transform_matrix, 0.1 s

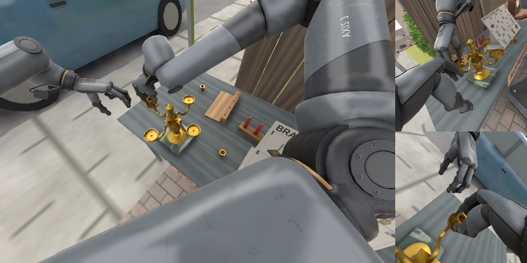R 539 0 209, -2 -4 -100, 78 62 -4, 20, tips 17 29 124, 25 65 125, 6 66 125, -13 40 64. L 553 128 205, -26 -19 -95, 0 98 -20, 67, tips 17 -5 124, 27 -88 125, 6 -88 125, -13 -41 67. Base. Head -23 59. Camera 113 -26 601, 47 -20 -86, -39 -92 0
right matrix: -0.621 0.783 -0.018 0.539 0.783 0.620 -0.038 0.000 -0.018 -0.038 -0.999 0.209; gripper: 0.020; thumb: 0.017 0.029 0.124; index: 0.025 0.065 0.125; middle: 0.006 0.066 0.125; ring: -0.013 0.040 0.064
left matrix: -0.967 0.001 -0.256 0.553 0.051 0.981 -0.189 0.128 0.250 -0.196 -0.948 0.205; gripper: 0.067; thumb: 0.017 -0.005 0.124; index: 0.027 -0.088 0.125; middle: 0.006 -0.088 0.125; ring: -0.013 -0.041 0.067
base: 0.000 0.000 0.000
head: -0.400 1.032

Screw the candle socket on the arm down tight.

right matrix: -0.397 0.917 -0.021 0.539 0.917 0.396 -0.041 0.001 -0.029 -0.035 -0.999 0.209; gripper: 0.005; thumb: 0.018 0.040 0.121; index: 0.025 0.060 0.123; middle: 0.006 0.062 0.123; ring: -0.013 0.040 0.061
left matrix: -0.967 0.001 -0.255 0.553 0.051 0.981 -0.189 0.128 0.250 -0.196 -0.948 0.205
